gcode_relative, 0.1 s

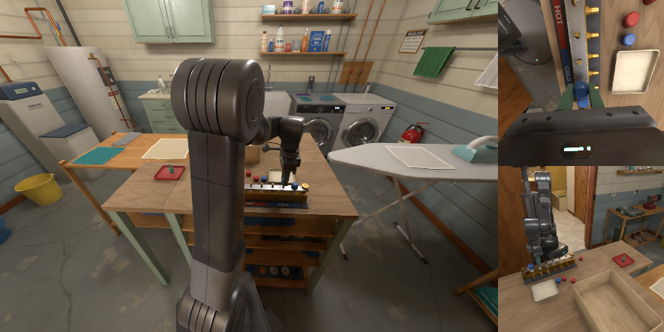R 348 -347 972, 0 0 -100, 92 -39 0, 27. Base. Camera -87 -32 1415, 76 -28 -58, -35 -94 0

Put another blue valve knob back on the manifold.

G91 G1 X0.3 Y0.1 Z-4.1 A0.0 B0.0 C0.0 S0.5
